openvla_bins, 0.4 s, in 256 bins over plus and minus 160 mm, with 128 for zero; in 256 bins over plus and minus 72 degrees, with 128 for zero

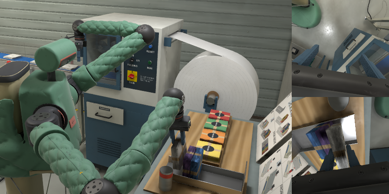R 138 189 1284, 14 87 47, -92 -6 38, 31. L -448 -271 2062, -4 92 38, -3 -38 92, 110. Base. Camera 837, 4 -92 -38

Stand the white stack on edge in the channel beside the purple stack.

126 143 131 127 128 128 63 128 128 128 128 128 128 255 128 128 128
